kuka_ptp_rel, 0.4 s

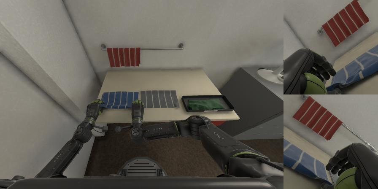R joints 48 12 -101 99 -37 -92 103, 470 46 808, 71 4 -70, 70 0 71, 26, tips 15 27 124, 21 67 125, 4 67 125, -12 68 122, -27 70 109. L joints -16 36 -12 115 -44 -23 76, 472 273 810, 72 -3 -70, -70 0 -72, 26, tips 15 -26 124, 21 -67 125, 4 -67 125, -12 -67 122, -28 -70 109. Torso joints 391. Base. Head 0 49. Camera 100 2 1358, 66 0 -75, 0 -100 0

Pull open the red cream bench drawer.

R: PTP_REL {A1 1.10, A2 1.45, A3 3.43, A4 11.13, A5 9.90, A6 -4.77, A7 -7.11}
R: GRIP(26.3)
L: PTP_REL {A1 -0.17, A2 14.32, A3 -4.67, A4 11.14, A5 17.23, A6 -14.39, A7 -3.88}
L: GRIP(26.1)
